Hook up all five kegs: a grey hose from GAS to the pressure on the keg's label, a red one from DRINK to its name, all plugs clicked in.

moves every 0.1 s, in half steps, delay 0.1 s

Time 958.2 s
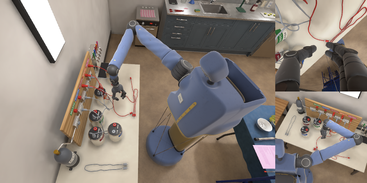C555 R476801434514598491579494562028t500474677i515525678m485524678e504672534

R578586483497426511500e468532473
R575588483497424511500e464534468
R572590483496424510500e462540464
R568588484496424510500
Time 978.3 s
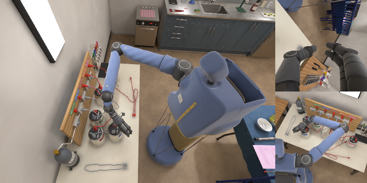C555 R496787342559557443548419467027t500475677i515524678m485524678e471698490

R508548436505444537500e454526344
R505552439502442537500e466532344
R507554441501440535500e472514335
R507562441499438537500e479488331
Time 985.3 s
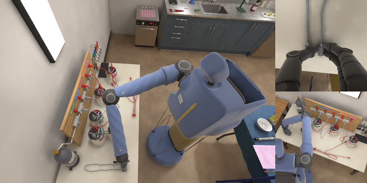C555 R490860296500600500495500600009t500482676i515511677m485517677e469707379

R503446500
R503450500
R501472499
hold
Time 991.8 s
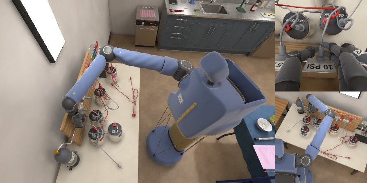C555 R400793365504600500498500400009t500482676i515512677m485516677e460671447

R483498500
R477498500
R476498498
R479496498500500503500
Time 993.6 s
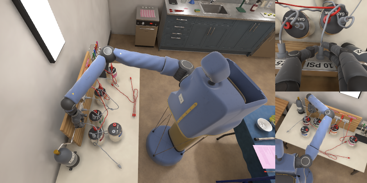C555 R399793365504600500498500400009t500482676i515511677m485516677e460671446

Re500498497
hold
R506496497t500530484
Rt500522489i500485492m500484493
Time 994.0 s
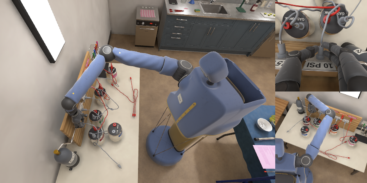C555 R399793365503600500498500400009t500482676i515511677m485516677e460670447

R504496499t500506497i500501498m500497498
Rt500494501i500511501m500507501
Rt500492501i500513501m500508501
Rt500491501i500512501m500508501
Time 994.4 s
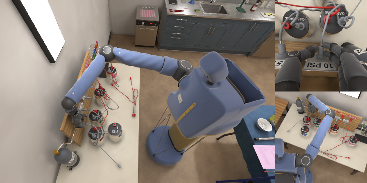C555 R399793366503600500498500400013t500481676i515514677m485518677e460670447

Rt500495501i500505501m500504501
Rt500499500i500501500m500501500
Rt500501500m500499500
hold
R501496499
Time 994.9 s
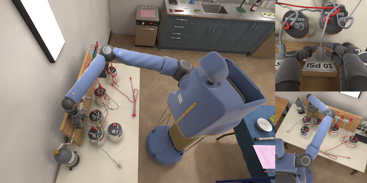C555 R399793365503600500498500400028t500474677i515525678m485525678e460670447

R506488497
R510480499
R513468499
R513462499
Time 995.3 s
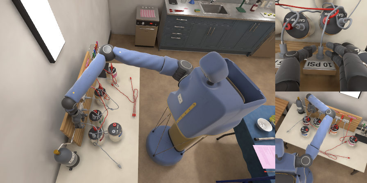C555 R400791365503600500498500400028t500474677i515524678m485524678e460669448

R509472497
hold
hold
hold
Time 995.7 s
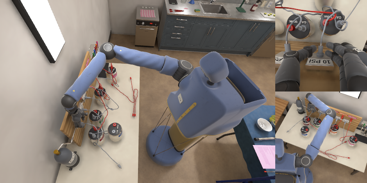C555 R401786365503600500498500400028t500474677i515524678m485524678e461667449

R507474499
R513448499
R517424497e510456504
R521410499e517426495
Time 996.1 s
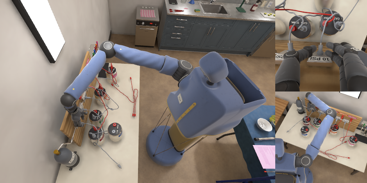C555 R402780365503600500498500400028t500474677i515524678m485524678e462664450

R521392499e521418496
R527388493500494500500e521430502
R556418474497468500500e517448500
R584456452497440500500
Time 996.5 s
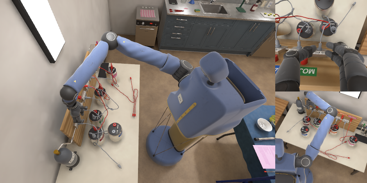C555 R407758364502600499502499400028t500474677i515524678m485524678e466647452

R594494431497432500500
R590516415497436500500
R583534411497442500500e491504442
R578540411499446501500
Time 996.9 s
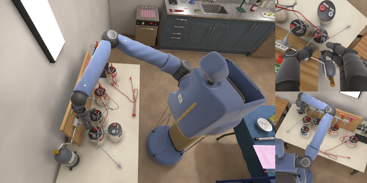C555 R426759349502600499548498412028t500474677i515524678m485524678e468642448

R576546412499448501500
R576554415499448499500e483540433
R572560419499448499500e484544432
R569566425497448500500e488538428
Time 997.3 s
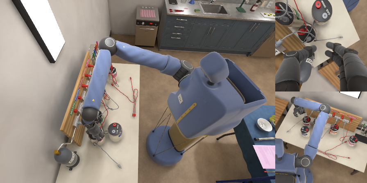C555 R441770331502600500578498437028t500474677i515524678m485524678e466645433

R568574429497448500500e493536426
R568580432497446500500
R566586436499444501500
R563586442499446501500
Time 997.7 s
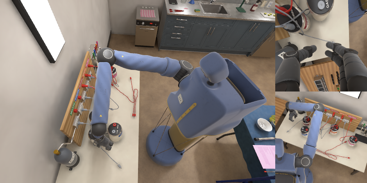C555 R454784318503600500595497468028t500474677i515524678m485524678e464652417

R562590446499446501500e501546424
R560592447497444500500e504548424
R559594449496444501500e507552424
R557596450497444503500e510556424
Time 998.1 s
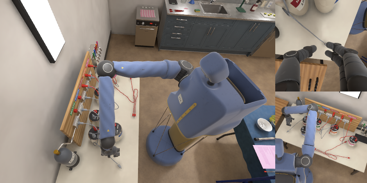C555 R468807304502600501599498514028t500474677i515524678m485524678e465661399

R553598454497444503500e514556422
R553600457499442501500e518558421
R544594463499444501500e520556428
R539586468499448501500e515568444
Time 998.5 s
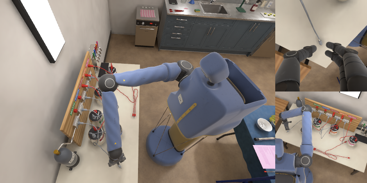C555 R477826296501600500587499549028t500474677i515524678m485524678e468672382

R527578476497454503500e506572469
R521568485497460503500e500576486
R513556490499466501500e499564493
R509542494499474501500e500554497
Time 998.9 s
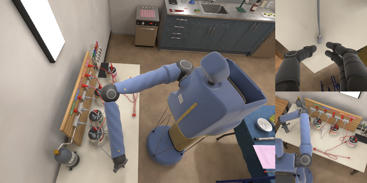C555 R484845290500600500563499578028t500474677i515524678m485524678e470686373

R506524497499486501500e499536501
R503502497
hold
R503500500500500500500
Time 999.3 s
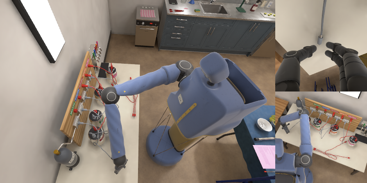C555 R484849290500600500555500583028t500474677i515524678m485524678e470693373

hold
R500500500501500501500
R497504500508506511500e512522472
R493512498517510523500e525538454
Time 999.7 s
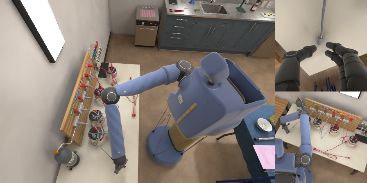C555 R484850290500600500555500584028t500474677i515524678m485524678e471693373

R493516496521512527500e533556440
R493516498522512529500e539558434
R493516498522512529500e548546426
R492516500521512527500
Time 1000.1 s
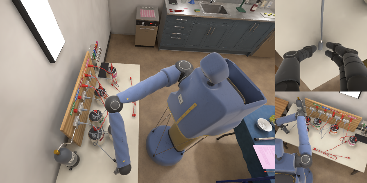C555 R482853290482597515562500578028t500474677i515524678m485524678e476703363

R493518501514508517500e538532450
R496522504506502509500e514540486
R491518508e500538508
R496516507e500536508
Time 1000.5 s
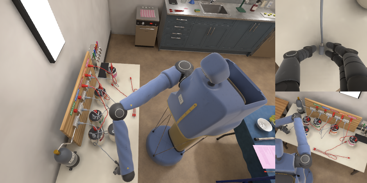C555 R480858291473593524566500575028t500474677i515524678m485524678e483709353

Re500522506
hold
R501502501
hold
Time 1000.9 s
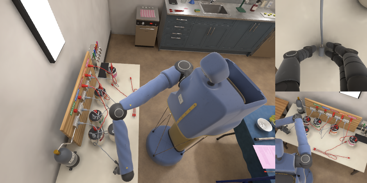C555 R479859291473593524566500575028t500474677i515524678m485524678e482713355

R501502501501500501500
R503502500507500507500
R504502499511500514500
R509502497514500517500
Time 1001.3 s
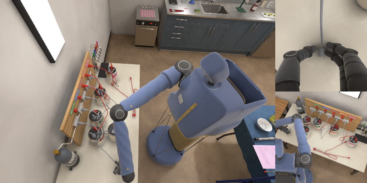C555 R479859291470592526566500576027t500474677i515524678m485523677e484714353

R509502497514500517500m500501501
R504502499508500511500
Rm500503502
hold
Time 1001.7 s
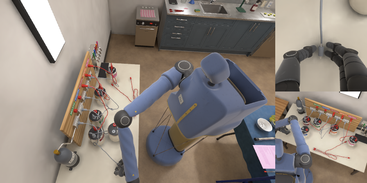C555 R480859291463587533566499575027t500474677i515524678m485523677e491716344

Rm500503502
hold
Rm500504502
Rt500504500i500496500m500498501
Rt500505500i500495500m500497501
R501502501t500505500i500495500m500496501
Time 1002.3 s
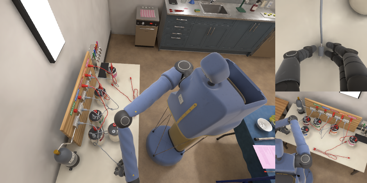C555 R480858291463587533566500575026t500475677i515524678m485523678e491716343

R501502501500500503500t500505500i500495500m500496500
Rt500505500i500495500m500495500
Rt500505500i500495500m500495500
Rt500505500i500495500
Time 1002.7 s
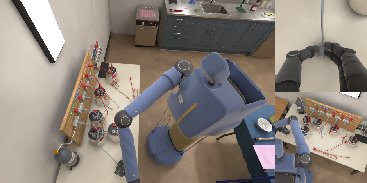C555 R480858291462586534566499575015t500482677i515517678m485521678e492716343

Rt500505498i500497499m500496499
Rt500514494i500490496m500489496
Rt500522489i500483492m500482493
Rt500526487i500479491m500478492
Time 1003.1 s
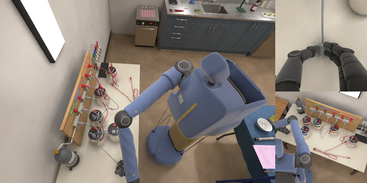C555 R480858291462586534566499575012t500483677i515516679m485520678e492716343

Rm500479492
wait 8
R500498500
R500490500
R500478500t500522489i500482492m500481493
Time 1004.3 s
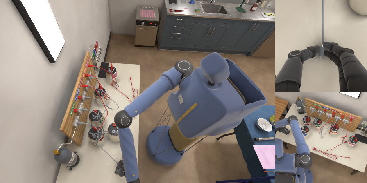C555 R480858291462586533566500575010t500485676i515515678m485519678e492716343

R501456501t500517492i500486494m500485495
R501442501
R501458501
hold
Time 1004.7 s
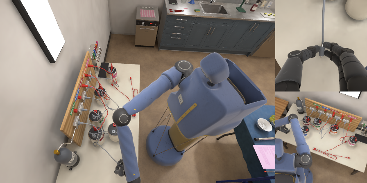C555 R480849291461586533566501576010t500485676i515515678m485520678e490710344

R503498500
hold
R501494501499504499500
R500478508486526491500
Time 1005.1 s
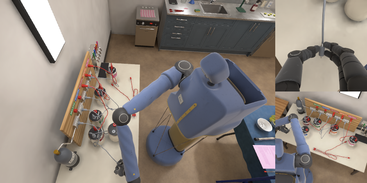C555 R480849291462586533566500575010t500485676i515515678m485520678e489709344

R497460517472550485500e436468584
R494450528468560481500t500518491i500485494m500484494e423464611
R495444535468560481500t500522489i500482492m500481493e422478629
R495442541471560481500t500524488i500480492m500479492e426488644
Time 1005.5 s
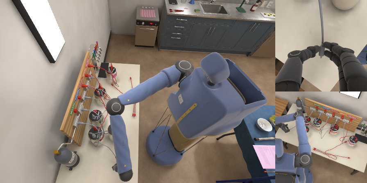C555 R480842295481595526588504548010t500485676i515515678m485520678e479704359

R494440545471558481500
R496442548473556481500i500480491
R498442552475554483500
R498442552475552483500
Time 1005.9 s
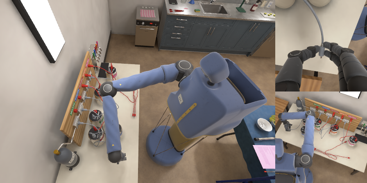C555 R479831303499599512599499513010t500485676i515515678m485519678e464701390

R498442552475552483500
R498442555476552481500
R498442558476552481500
R498442558475552483500e506518667
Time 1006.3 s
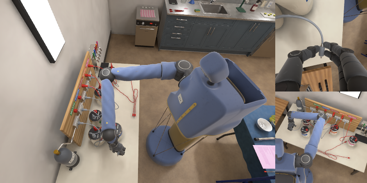C555 R478818315513599489595485473010t500485676i515515678m485519678e458704424

R499444559476552484500e517518670
R502444559475552483500e528524667
R502444559473552481500e540526668
R499446559472552483500
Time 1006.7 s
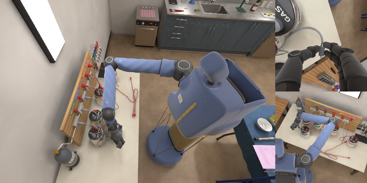C555 R478808326515594469579470447010t500485676i515515678m485519678e461707459

R499448559472550483500
R500450558471552484500
R502452557469552485500
R502456557468554484500
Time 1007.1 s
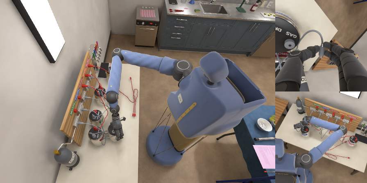C555 R477795340507582443546447429009t500485676i515515678m485519678e473712493

R501460555464556482500e604526645
R499466551459556481500e611526635
R501472547455556477500e615530622
R501482541455554474500e609534601
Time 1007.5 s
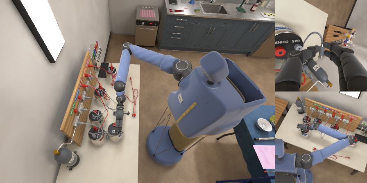C555 R476787351490564424509424435009t500485676i515515678m485519678e493718521

R499490534452552471500e598532581
R497496525450550471500
R497502520448548469500
R497508514448544469500
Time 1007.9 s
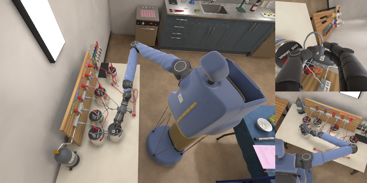C555 R475785358471541414471410467009t500485676i515515678m485519678e512724538

R497512508447542468500
R497516503445542467500
R497518497444544468500e523602472
R497522494443544467500e521618455
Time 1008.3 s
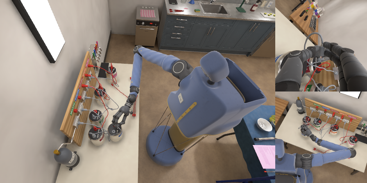C555 R473787360451518414446417513009t500485676i515515678m485519678e521738539

R497524491443542467500e526630444
R497528489444542468500e532640430
R497526486442542469500e538646416
R496528484441542468500e545648403
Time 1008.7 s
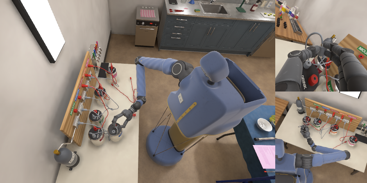C555 R471791359430501428439447559009t500485676i515515678m485519678e525763528

R493530484443544467500e551646392
R492528483444544468500e554638383
R496524484454536472500
R500514489475520485500
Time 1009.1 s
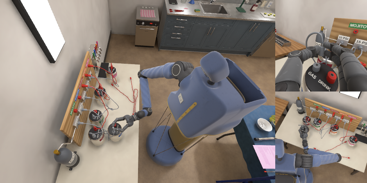C555 R469796357414495450451486586009t500485676i515515678m485519678e535792507

hold
Rt500523489i500482492m500481493
Rt500517492i500486494m500485495
R503498497
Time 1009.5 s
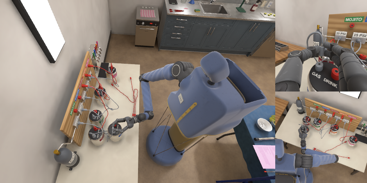C555 R468798356409496458458499591010t500485676i515515678m485519678e539799500

hold
hold
hold
R503498494500510500500e530530476
R504496493500520500500e563562447
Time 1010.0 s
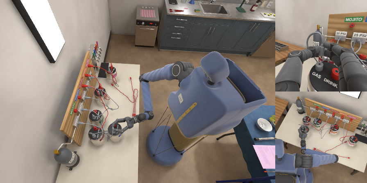C555 R468798356409496459459498591010t500485676i515515678m485519678e539799500

R506496492500524500500t500519491i500485494m500484494e580574431
R504498493501524501500t500521490i500483493m500482493e585572426
R503498494501526501500t500523488i500481492m500480492e588568421
R504498496500524500500t500525488m500479492e583558419
